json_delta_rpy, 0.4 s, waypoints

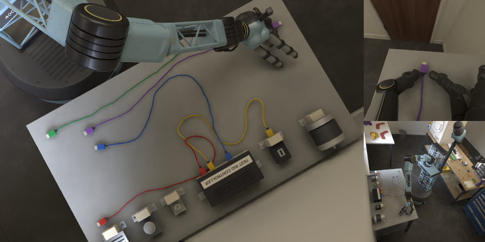R 730 507 26, 26 64 -72, 95 -31 7, 21, tips 0 -23 176, 30 125 157, 0 21 178, -30 124 157. Base. Camera 820 -11 1486, -6 6 -100, 72 70 0

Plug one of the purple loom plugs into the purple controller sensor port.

{"arm": {"position": {"x": -0.1, "y": 0.3, "z": -4.3}, "rotation": {"roll": 0.2, "pitch": 0.0, "yaw": 0.0}, "thumb": {"thumb_x": 0.0, "thumb_y": 0.3, "thumb_z": -0.1}, "index": {"index_x": 0.0, "index_y": 0.2, "index_z": -0.2}, "middle": {"middle_x": 0.0, "middle_y": 0.0, "middle_z": 0.1}, "ring": {"ring_x": 0.0, "ring_y": -0.8, "ring_z": 0.8}}, "base": {"forward": -0.1, "left": 0.0, "turn_left": 0.0}}
